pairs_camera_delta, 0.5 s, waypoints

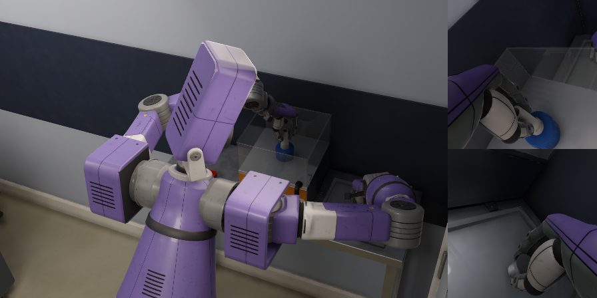R 420 181 1808, 8 75 65, -4 -65 76, 20, tips 15 28 124, 23 62 125, 6 64 125, -10 43 56. L 193 -41 1820, 8 76 65, -86 38 -34, 12, tips 15 -31 124, 23 -58 125, 6 -58 124, -10 -43 56. Base. Camera 1380, -7 -75 -65

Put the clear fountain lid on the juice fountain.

R: position x=-6 y=-58 z=-51 rotation rx=-0.2 ry=+0.1 rz=+0.0 grip=-15 thumb thumb_x=+1 thumb_y=+19 thumb_z=-6 index index_x=-2 index_y=-11 index_z=-4 middle middle_x=+0 middle_y=-10 middle_z=-4 ring ring_x=+0 ring_y=+0 ring_z=+0 | L: position x=+0 y=-3 z=-1 grip=+4 thumb thumb_x=+0 thumb_y=+2 thumb_z=-1 index index_x=+1 index_y=-2 index_z=+0 middle middle_x=+0 middle_y=-2 middle_z=+0 ring ring_x=+0 ring_y=+1 ring_z=+1 | base forward=+0 left=+0 turn_left=+0.0
